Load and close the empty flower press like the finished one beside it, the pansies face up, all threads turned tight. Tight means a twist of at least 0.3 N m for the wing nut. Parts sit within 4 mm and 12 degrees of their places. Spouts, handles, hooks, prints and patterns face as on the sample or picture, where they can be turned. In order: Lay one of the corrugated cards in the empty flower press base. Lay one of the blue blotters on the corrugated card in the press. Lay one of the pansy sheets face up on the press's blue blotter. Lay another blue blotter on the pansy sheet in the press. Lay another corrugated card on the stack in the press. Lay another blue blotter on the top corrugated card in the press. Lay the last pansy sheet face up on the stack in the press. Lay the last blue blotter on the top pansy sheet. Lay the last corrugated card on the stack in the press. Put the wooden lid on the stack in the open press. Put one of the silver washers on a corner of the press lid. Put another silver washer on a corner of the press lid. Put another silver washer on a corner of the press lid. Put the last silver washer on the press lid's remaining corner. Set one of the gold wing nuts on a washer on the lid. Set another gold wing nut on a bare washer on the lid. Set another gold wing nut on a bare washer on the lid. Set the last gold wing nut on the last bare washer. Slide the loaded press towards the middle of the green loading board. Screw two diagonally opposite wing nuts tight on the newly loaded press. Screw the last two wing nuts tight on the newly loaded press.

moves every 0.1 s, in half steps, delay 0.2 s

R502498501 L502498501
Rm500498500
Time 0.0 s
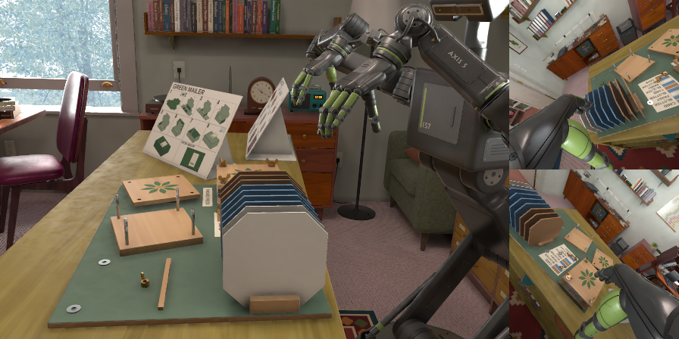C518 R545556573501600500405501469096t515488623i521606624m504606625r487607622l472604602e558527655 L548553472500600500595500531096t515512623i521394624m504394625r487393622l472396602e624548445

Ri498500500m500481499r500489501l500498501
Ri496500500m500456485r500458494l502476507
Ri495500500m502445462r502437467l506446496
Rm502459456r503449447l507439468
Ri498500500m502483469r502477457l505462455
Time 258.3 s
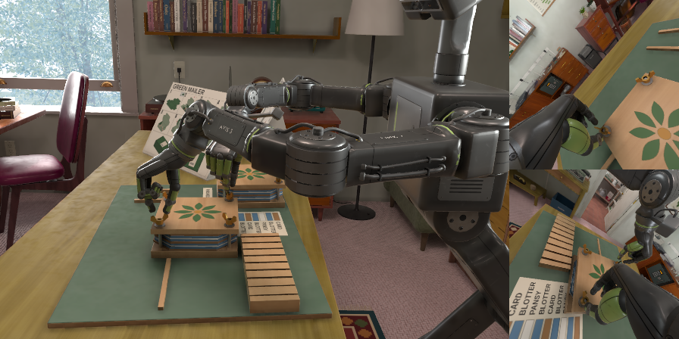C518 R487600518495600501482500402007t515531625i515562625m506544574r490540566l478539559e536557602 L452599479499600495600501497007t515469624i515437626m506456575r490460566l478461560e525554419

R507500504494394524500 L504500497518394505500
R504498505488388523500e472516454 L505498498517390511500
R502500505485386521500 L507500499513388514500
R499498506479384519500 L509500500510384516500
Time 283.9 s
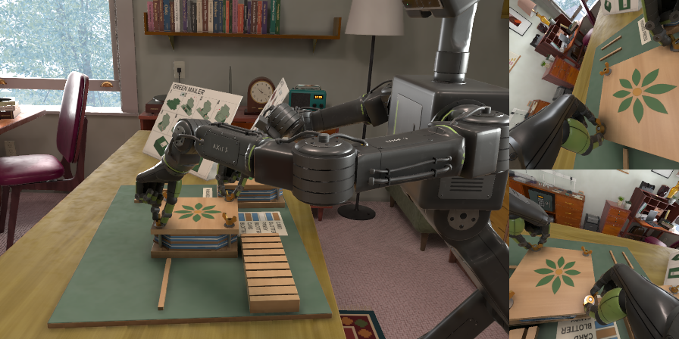C518 R487605519487594468407500538008t515530625i515563625m506544575r490540566l479539559e538579596 L452605479485598487565500424007t515469624i515437626m507457574r491460566l479461560e527555412

R497488496518420496500 L502496501
R497484496523398498500 L502496501
R497484496523394503500t499500500
R500484496523396507500e498460517
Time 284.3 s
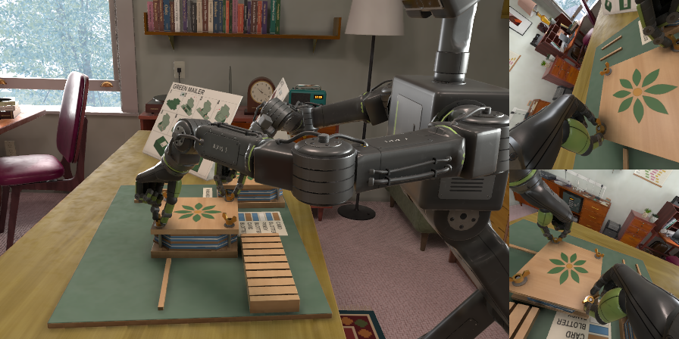C518 R487604518500597474400500501007t516531625i515562625m506544575r490540566l479539559e539576599 L452605479485598487565500424007t515469624i515438625m507457574r491460566l479461560e527555412

R503484495520398513500
R503484495517400515500
R503490495514400516500
R504496497510398516500 Lt498498500i500499500
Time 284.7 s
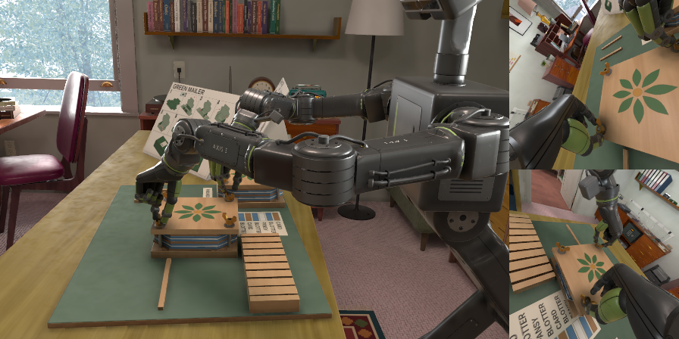C518 R487601518505600496434500425007t515531625i515562625m506544575r490540566l479539559e538567602 L452605479485598487565500424007t515470624i515438625m507457574r491460566l479461560e527556412

R505498498504396513500
R504498500502394510500
R502498501499392506500
R502498501498388504500e455486425 Lt499498499
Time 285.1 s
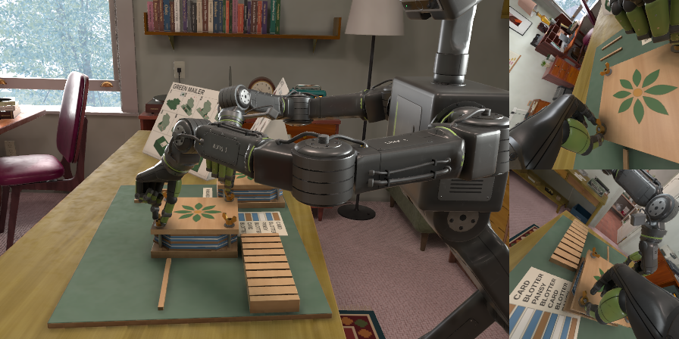C518 R487601518497600501495500400007t515531625i515562625m506544575r490540566l479539559e535567598 L452605479485598487565500424008t515470625i515437625m507457574r491460566l479461560e527556412

R502498501498384504500
R502496501497384505500e456470406
R502498501496384503500e463454405
R502498501496382503500e468428405
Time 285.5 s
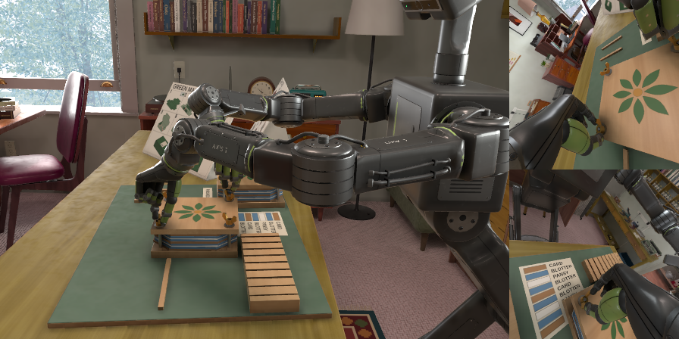C518 R487601518495600494578500437007t515531625i515562625m506544575r490540566l479539559e525564578 L452605479485598487565500424008t515470624i515437625m507457574r491460566l479461560e527556412

R499498502499412502500e480438425
R499496502502460501500
Lt498498500
R503500504
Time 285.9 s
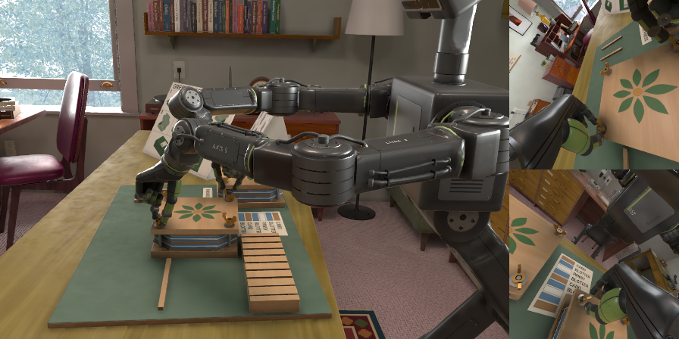C518 R487600518500600490600500493007t515531625i515562625m506544575r490540566l479539559e520553564 L452605479485598487565500424007t515469624i515437625m507457574r491460566l479461560e527555412

hold
hold
R504520500499502502500e499500502 Le498504504
R504538500499508502500t500501500e499502506
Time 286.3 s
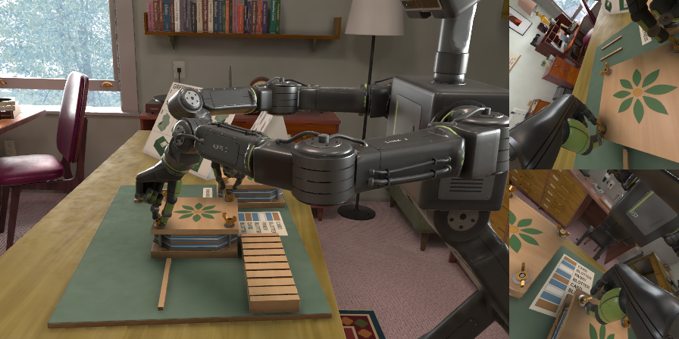C518 R487601518500600491600500493007t515531625i515562625m506544575r490540566l479539559e520553564 L452605479485598487565500424007t515469625i515437625m507457574r491460566l479461560e527555412

R504530502500534500500t501507498i501494498m500500499r500500499l500500499e506508528
R504508502500562500500t500501500i500499500r499500500l499500500e509508552 L502498501500506500500t499498499i500503500
R504498502503572499500t501509498i501492498m500500498r500500499l500500499e516504562 L502502501502532496500t501487496i502510497m500500499r499500499l500500499
R504498500503572499500t502517495i503484495m500500497r500500497l500500498 L501504498504558493500t503475491i504521492m500500497r500500497l501500497
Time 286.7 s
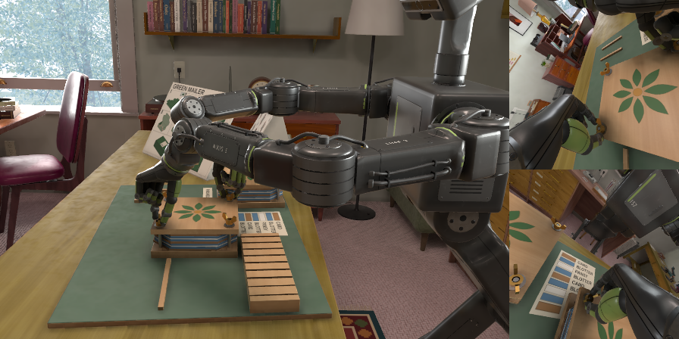C518 R487606518498600491597500476004t515533624i516561625m506544574r490540566l479539559e521554567 L452605479485598487565500424007t515469625i515437625m507457574r491460566l479461560e527556412

R503498499503572499500t504521492i504481492m500500497l501501497 L501504498505572491500t503469487i505527487r500500497
R503498499502576496500i503482493m500500497r500500497 L503502499504582497500t501478491i503522490m500500497r500500497l501499497
R503500499502582496500t505516495i501486495m500500497r500500497l501501498e528494564 L501506498500588504500t501481491m500500497r500500497l501500498
R503498499502590496500t507514496i500488496m500500497r500500497l500500498 L504506502499570506500t500484492i501517492m500500497r500500497l500500498
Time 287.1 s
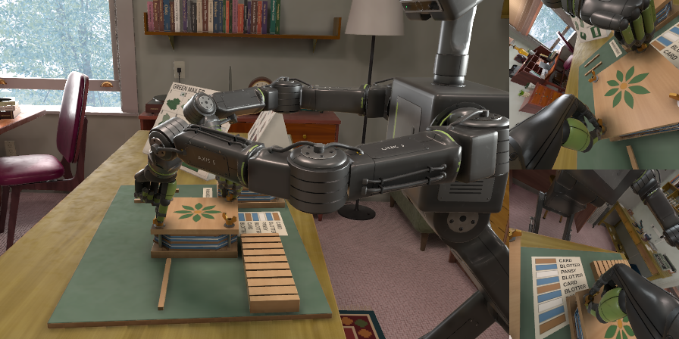C518 R487606518495600496571501430002t512535624i518559625m506544571r490540563l479539557e525555581 L451605479486599496528500404000t518459622i517444623m507457571r490460563l479461557e526559415

R503498499502596496500i500489496m500500497r500500497l500500498 L506506501499534502500t498487494i498513494m500500497r500500497l500500498
R503498499499576497500t508512497i500490497m500500497r500500497l500500498 Lt498491496i498508496m500500497r500500497l500500498
R501498498498536499500t509510498i500492498m500500497l500501498 Lt499494498i501504498m500500497l500499498
Rt509508498i500494498m500500497r500501498l500501498 Lt498497499i499502499m500500497r500499498l500499498
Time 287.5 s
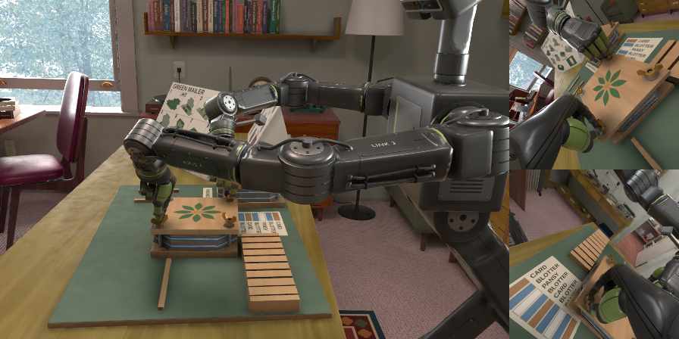C518 R487606518497600500509500400002t511535624i516559625m506544567r490540559l479540554e533552597 L451605479483599502489501401000t518459622i517445623m507457567r490460559l479460554e523560427

Rt508506499i500496499m500501498 Lt498498500i499501500m500500497
R503500499500500500500t506504499i500498499m500501500r500502500 Lt498496499i500503499
Rt505503499i499499499m500500502r499501501l500500502 L504504500t498498499i500502499m500499500
Ri499500500m500499504r499500503l501499503 L506504501t498504501i500497501m500500504r499500503l501501503
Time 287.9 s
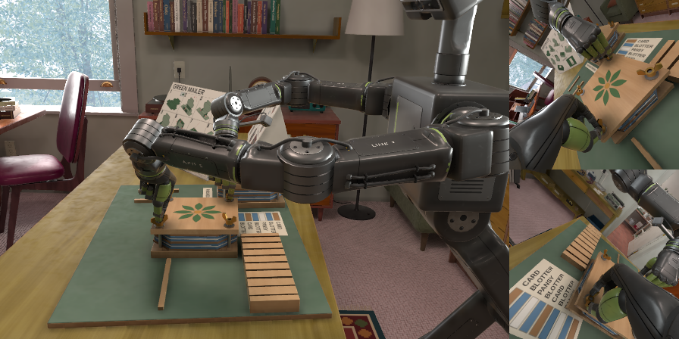C518 R487606518497600500505500400004t512534624i516559625m507545564r490541558l478541552e533552598 L451605479483599502489500401000t518459622i516445623m507457564r491459557l479459552e523560428

Rm500499504 L506498501499476497500t497509502i499493502m499500509r500501504l501502504
Rt507508498i500496499r500500502 L504490502498438495500t497511502i498491502m499500506r500500508l500501506e513494444
Rt508512497i501491497m500500499r500501499 L503484499499416493500t498511502i499494502m500500503e517482437
R503498499t506511497m500500497r500501498l500501498 L503482499504412493500t499506501m500500502e514474451
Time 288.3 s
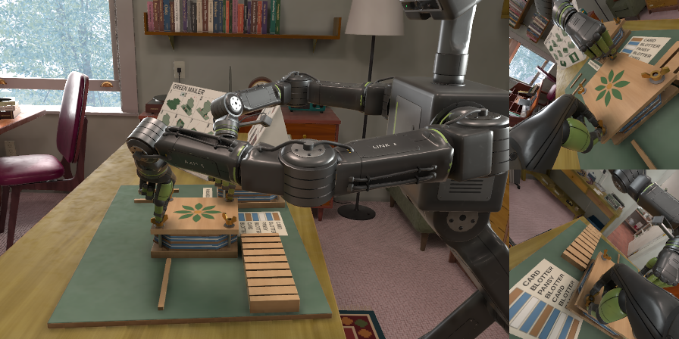C518 R487606518497600500505500400004t513534624i516560625m507544568r490541561l479540555e534552598 L452604479485599498510499401003t516466624i516439625m506457571r490460562l479461556e524560421

Rr500501497 L502484501505414494500t500501500m500500502l500500502e509470469
Rm500500497l500501498 L501488503505416494500m500500502
Rr500501497l500501498 L502486501505416496500m500500502
L500486500505416496500
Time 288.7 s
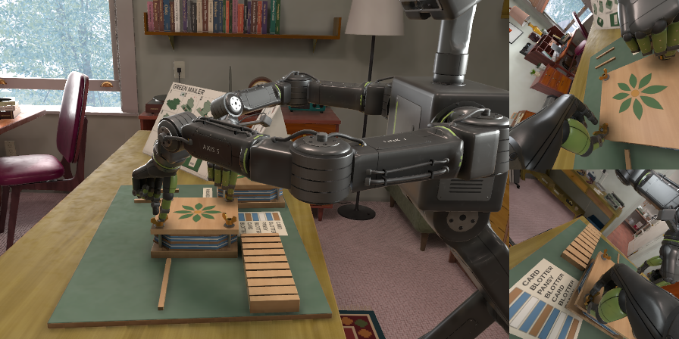C518 R487606518497600500505500400003t514534624i516560625m507544565r490542558l478541553e534552598 L452602479493600493567500426010t515471624i515436626m506457573r490460566l479461559e527553413

Rm500501498 L500492500506410496500
L500496500508404497500
L501498498510398498500
L504498497511394501500
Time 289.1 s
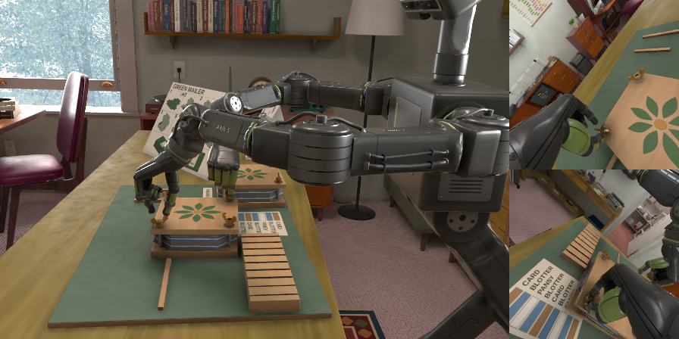C518 R487606518497600500505500400003t514534624i516560625m507545563r490543556l478542551e534552598 L451600479499600495597500474009t515470624i515436626m506457574r490460566l479461560e526549415

L504498497512394504500
L504498497512392506500
L505498498512392508500
L507500499509394509500e492506595
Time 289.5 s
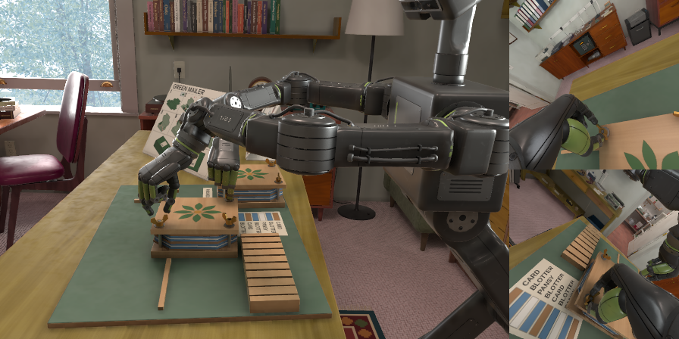C518 R487606518497600500505500400003t514534624i516560625m507545562r490543556l478542551e534552598 L451600479498600503587501549009t515470624i515436626m506457574r490460566l479461560e523549426

Rt506511497 L507500499506396510500
L506498501504404511500
L508500502503436508500
L507500499501474503500
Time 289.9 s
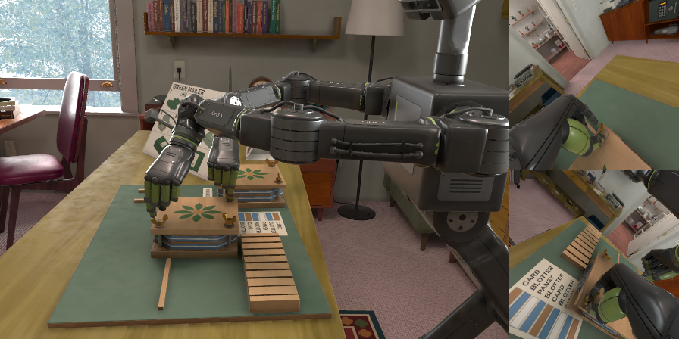C518 R487606518497600500505500400003t514534624i516560625m507545562r490543556l478542551e534552598 L451600479485599503520500598009t515470624i515436626m506457574r490460566l479461560e521551451

Rt506509498i501492498
L504500497500500500500
hold
Rt504507498i500495498
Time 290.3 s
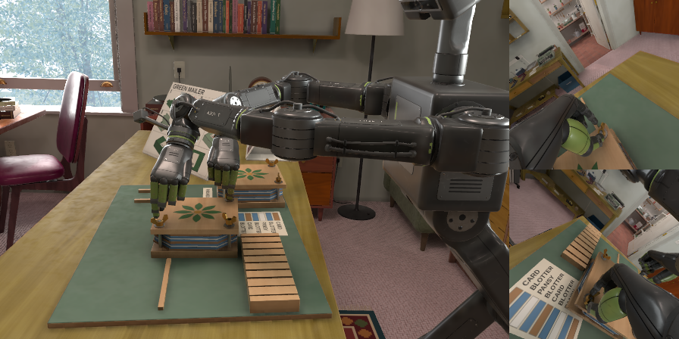C518 R487606518497600500505500400003t514534624i516560625m507545562r490543556l478542551e534552598 L452600479483599501508500600009t515470624i515436626m506457574r490460566l479461560e522552455

Rt503505499i500496499m500500502r500500501 L504514497
Rt503503499i500497499m500499503r500499502l501499502 L505534496500502500500t500497500i500504499
Rm500499504r500499503 L503530495499526497500t500494499i501509498l500500499
R504498497500502500500i500498499m500499504r500499503l501499503 L502510496499558493500t500499500i500503500l501500500e495498430
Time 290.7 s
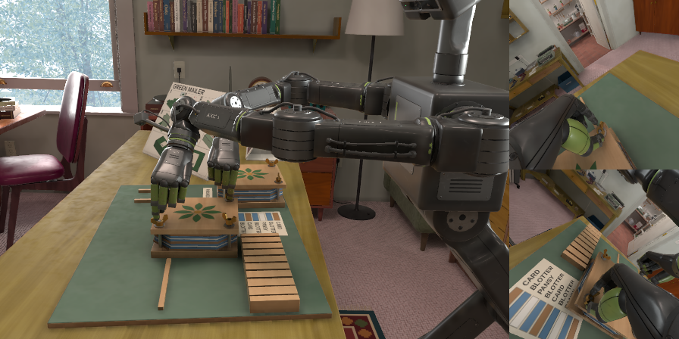C518 R487606518497600500505500400004t514534624i515561625m507545564r490542557l478542552e534552598 L452604479483599501508500600008t515470624i515437626m506457574r490460566l479461560e522554455

R504500497501530498500i500496499r500499503 L500500496498586490500t500493498i501508498m500500499r500500499l500500499e496486406
R501500498500564496500t504507498i501493498r500500501e518468522 L499498497495602488500t501483494i503517493m500500497r500500497l500500497
R501498498500578496500t504512497i502490497m500501498r500501498l500500499 L501498498492602489500t501485495i503516494l501500497
R501498498499574497500t504513496i502488496l500500498 L501496498493594492500t501484495i503516494m500500497r500500497
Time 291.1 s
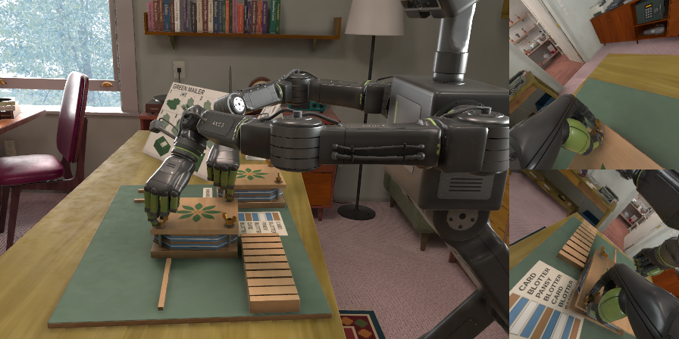C518 R487607518499600500482500402004t514534624i516560625m507543568r490541561l479540555e535549600 L452606479493600505562500579003t516467624i516441625m506457573r490460565l479461558e521552437

R501498498497562501500m500500497r500501497 L502496496494576495500t500482493i503518492m500500497r500500497l501499498
R503496499499536502500t504511497i501490497m500500497l500501498 L504496497496544498500m500500497l500500498
Rr500501498 Lt498483494m500500497r500500497l500500498
Lt497483494i503520492m500500497r500500497l500500498
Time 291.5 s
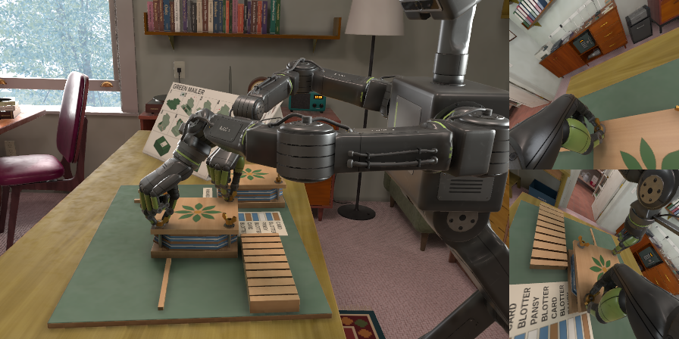C518 R487607518500600500443500418003t514534624i516560625m507544564r490542557l478541552e538542602 L452606479499600502593500536002t518465623i516441625m507456569r491460561l479460555e523552425

Rt504510497i501491497m499501499
R501498498500508500500t504508498i501493498l500500499 L503498499500508500500i504519493m500500497r499499497l500499498
R503498499500534500500t504507498e497504496 L500498500498532499500t497484494i504518493m500500497e502492483
R504498497502556501500i500494498m500500501e496522500 L500498500496554500500t497486495i503517494
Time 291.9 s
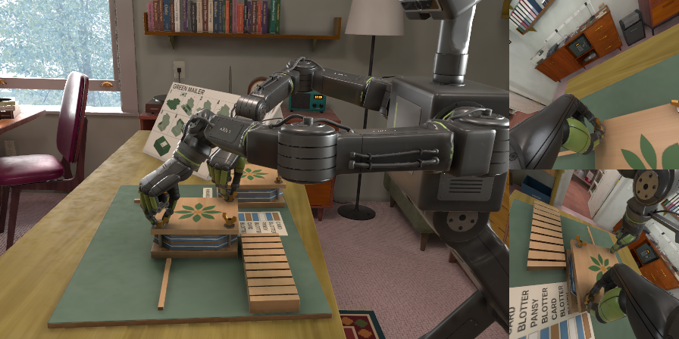C518 R487607518500600500442500418003t515534624i516560625m506545563r490543556l478542552e538542602 L452606479499600502594500535002t518465623i516441625m507456566r491460558l479460553e523552424

R502500496500568500500t503506499i500495499l501500501e489544495 L502496501496564500500t498487496i501515495m500499498r500499499l500499499
R501498498500582500500m500499502r500499501e477542475 L502498501496578500500t498488496i500514495
R501498498499592502500t504507498 L501498498497586501500t498491497i502512496m500499499r500498499l500499499
R501498498501564503500t503505499 L500498496499560502500t498493498i502510497
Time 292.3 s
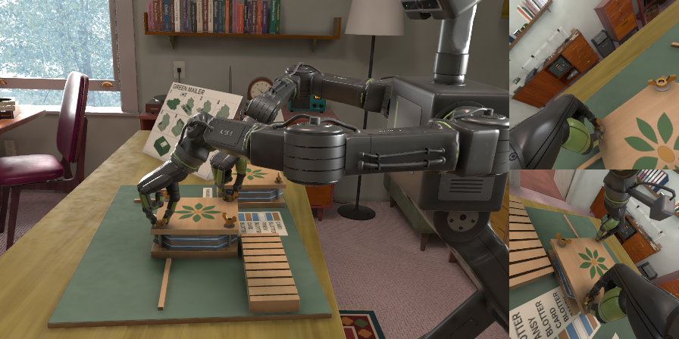C518 R487607518501600500414501449004t515534624i516560625m506545563r490543556l478541551e537546602 L452606479500600498600500495002t516465624i516440625m507456563r490458557l478459551e525551419

R501498498501526503500t503504499i500497499m500500502r500500502l500499502 L500498496501524503500t497494498i501509497
Ri500498499m500500503r500499502 Lt496495498i501508497
Rt502503499i500499499m500500504r500499503l500499503
R502498501501504498500i500499500m500500504r500499503 L501498498497504501500t496493498i502509497
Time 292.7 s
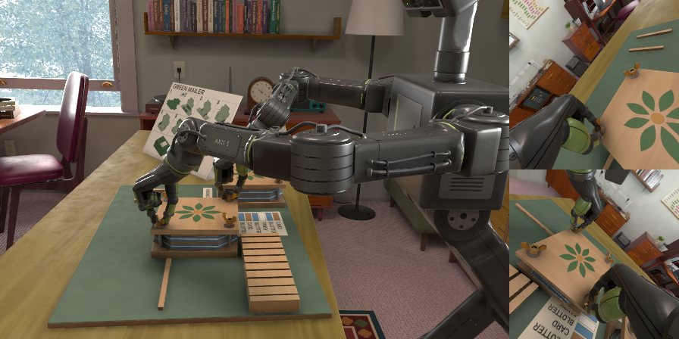C518 R487607518499600500401499483004t514533625i516560625m506544566r490542559l478541553e532549596 L451606479498600498592501461004t517466624i516441625m507455563r490457556l478458551e527552413

R503498499501536498500t502504499i500498500l501499502 L504498500487538507500t496488497i502513496m500500501
R503498499500572500500t503508498i501494498 L509498505477576515500t497483494i503518493
R503498499499584502500t502509498i501492498m500500498r499501498l500501499e465504433 L508498502477590520500t497485495i503517494e499506497
R503498499499580502500t502507498i500494498m500500497l500501498 L505498498486586518500t497488496i503516495e504518493
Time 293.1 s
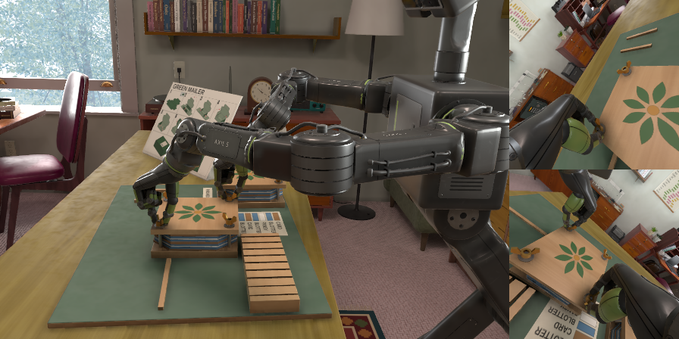C518 R487607518500600500400500510004t514533624i516560625m506544570r490541562l479539556e529550590 L452606479491599490578500437003t517466624i516440625m507455563r490457556l478458551e527553413

R503496499502572501500t503508498r500500497 L505498496493578514500t496491497i502513496m500500499
R503498499503544499500t503506498i500495498m500500498r500500498l500500498 L504498497495548509500t496493498i502511497
R502498501500516500500t503505499i500496499r500500499l500500499 L501498498498518504500t495495498i501508497
Rm500500501r500500501l501500500 L501498498t496497499i501507498m500500501r500500501l500500501
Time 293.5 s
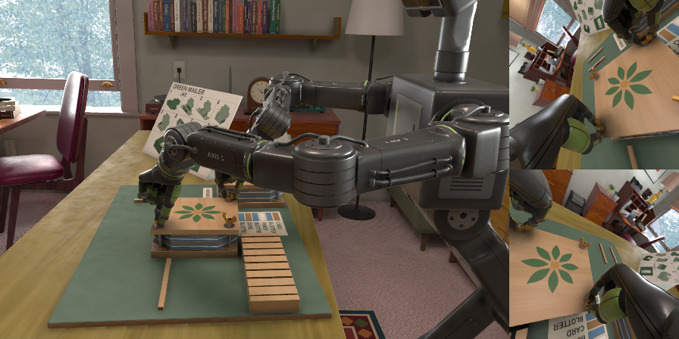C518 R487607518500600500417500555004t513534624i516561625m506544567r490541559l478541553e524551578 L452606479476597491536500407003t517466624i516440626m507455563r490457556l478458551e528556411

Rt504508498i501493498m500500501r500500501 Lt496498499i500505498m500500503r500501502l501501502
Rt504508498m500500499r500501500 L501498498499506502500i501504499m500501504r500501503l501501503
Rt504506499i501495499m500500499 L505498496499534506500m500501504r500501503
Ri500496499 L506498496496566512500t496496499i501507498
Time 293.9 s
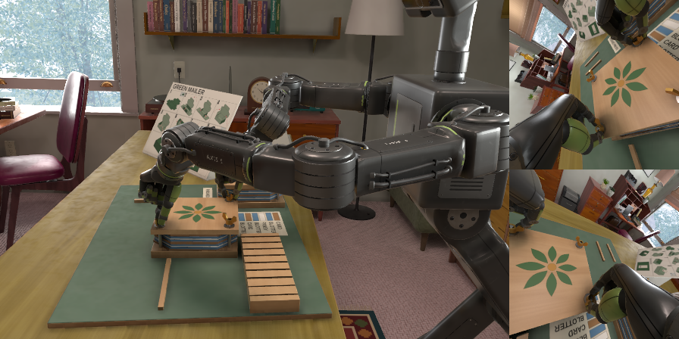C518 R487607518500600500417500556004t513534624i516560625m506544567r490542559l479541553e524551578 L452606479475597492533500405004t517467624i516440625m507456565r490458558l479459553e528557411

Rt504505499m500500501 L505498496499584515500t496494498i501509497m499500500r500500499
Ri500497499m500500502r500499501l500500501 L504498493503590517500m500499498l500500499e485540555
Rt503504499i500498499r500499502l500500502 L503498495503580515500r500499498
Rt503503499m500500503r500499503l500499502 L502498496502546510500t499493498i502510497m500499498r500499498l500499498
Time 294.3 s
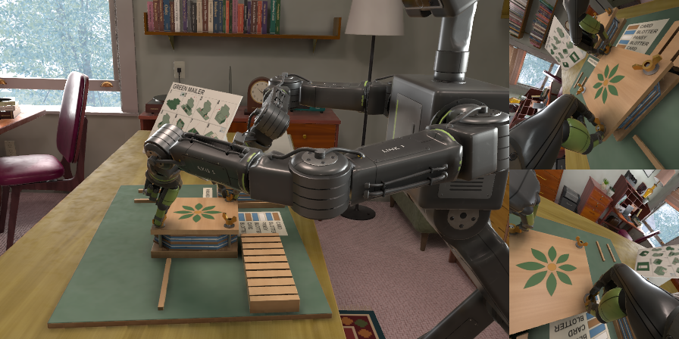C518 R487607518500600500417500556004t513533624i516560625m507544566r490542559l479541553e524551578 L452606479467594505486501401003t517466624i515439626m506456567r490458559l479459554e527561415

Ri500498500l500499502 Lt499491497i502512496m500500498
Rt504505499i500496499m500500502 Lt499490497i502513496
Rt504509498i501493498m499500500 L503498499t498490497r499500499l500500499
Rt502505499i500496499m500500499r500500499l500500499 Lt498494499i501508498r500500499
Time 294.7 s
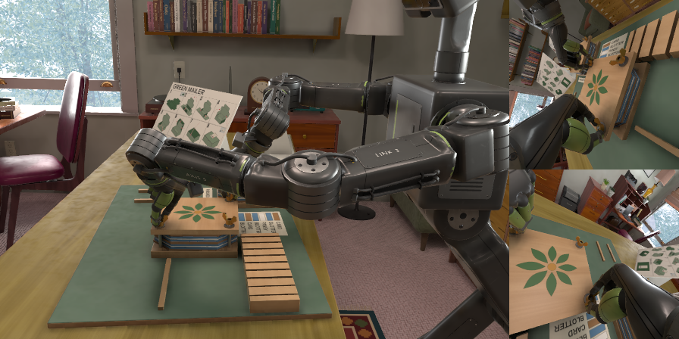C518 R487607518500600500417500556004t513533624i516561625m507544569r490541562l478540556e524551578 L452606479464592517459501409003t518465623i516440625m507455564r490457557l478458552e525564422

R502496501t500501500i500499500 L505498498t500499500i500501500r500500501l500500501
R502492501500488500500t500498500i500502500r500500499 L504494500499486497500t500502500i500498500m500500501r500500501l500500501
R502486501500458500500t500497500i499503500r500500501 L504488505496452489500i500498500
R502482501500432500500i500503500m500500501r500500501l500500501e525482557 L504482505496424487500
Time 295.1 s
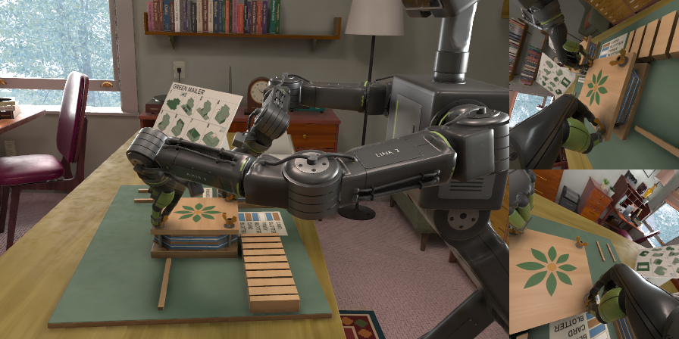C518 R487607518500600500416500555005t513533624i516561626m507544569r490541561l478539555e524551578 L452606479464592516460500408004t518466624i515439626m507455564r490457557l478458552e525564422

R504482502500422500500e531484567 L504480506498414486500i500499500
R504486502500420500500t502499500i500501500m500500502r500500502l500500502e535488563 L501484507501412485500t499502500m500499503r500500502l501502503
R502488501500422500500m500499503 L497486505504412484500t498502501m500500504r500503504l500501503
R502492501498420499500i499500500m500499503r500500502l501500502 L498492504506412483500t498502501m499500505r500503504l501502505
